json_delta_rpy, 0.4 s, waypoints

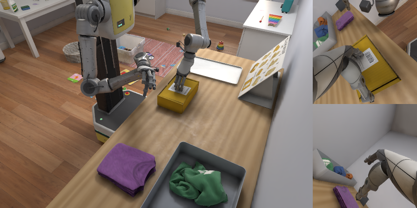R 542 -405 977, 40 -75 -53, 49 -32 81, 104, tips 9 -10 133, 26 111 135, 7 113 135, -11 44 71. L 590 -105 864, 0 28 -96, 1 96 28, 104, tips 8 20 127, 25 -122 129, 7 -123 130, -11 -123 125. Base. Camera 963 -1081 1633, -36 64 -68, 87 49 0

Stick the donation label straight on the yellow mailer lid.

{"right": {"position": {"x": 0.2, "y": 1.6, "z": 0.4}, "rotation": {"roll": -0.1, "pitch": 0.0, "yaw": 0.0}, "thumb": {"thumb_x": -0.3, "thumb_y": 0.0, "thumb_z": 0.0}, "index": {"index_x": 0.0, "index_y": 1.1, "index_z": -0.4}, "middle": {"middle_x": -0.1, "middle_y": 0.0, "middle_z": 0.0}, "ring": {"ring_x": 0.0, "ring_y": 0.1, "ring_z": -0.3}}, "left": {"position": {"x": -1.0, "y": -0.3, "z": -13.9}, "rotation": {"roll": -0.2, "pitch": -0.1, "yaw": 0.0}, "thumb": {"thumb_x": 0.1, "thumb_y": 0.0, "thumb_z": 0.0}, "index": {"index_x": 0.1, "index_y": -0.8, "index_z": -0.4}, "middle": {"middle_x": -0.5, "middle_y": -0.3, "middle_z": 0.1}, "ring": {"ring_x": -0.1, "ring_y": -0.4, "ring_z": 0.4}}, "base": {"forward": 0.0, "left": 0.1, "turn_left": 0.0}}
